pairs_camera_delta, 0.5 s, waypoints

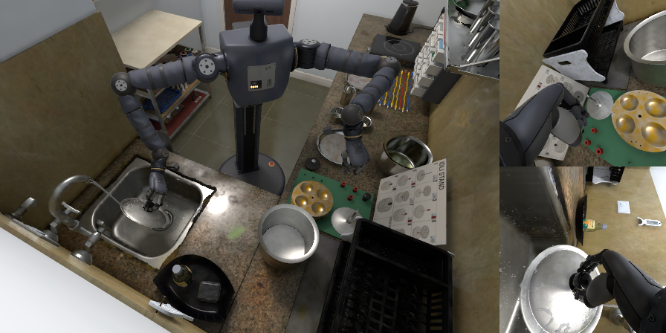R -425 164 1065, -55 83 7, 66 48 -58, 31, tips 15 27 124, 24 70 125, 6 74 125, -10 43 56, -22 42 51. L 373 19 959, -1 59 81, -34 -76 55, 0, tips 21 -44 80, 17 -47 124, 6 -44 75, -10 -40 66, -22 -39 60. Base. Camera 1028, 1 -59 -81

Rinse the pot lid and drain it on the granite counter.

R: position x=+3 y=-18 z=-1 rotation rx=+9.5 ry=-18.3 rz=-2.9 grip=-15 thumb thumb_x=+3 thumb_y=+28 thumb_z=-10 index index_x=-2 index_y=-16 index_z=-4 middle middle_x=+0 middle_y=-13 middle_z=-4 ring ring_x=+0 ring_y=+0 ring_z=+0 little little_x=+0 little_y=+0 little_z=+0 | L: position x=+0 y=+0 z=+0 thumb thumb_x=+0 thumb_y=+0 thumb_z=+0 index index_x=+0 index_y=-1 index_z=+1 middle middle_x=+0 middle_y=+0 middle_z=-1 ring ring_x=+0 ring_y=+0 ring_z=+0 little little_x=+0 little_y=+0 little_z=+0 | base forward=+0 left=+0 turn_left=+0.0
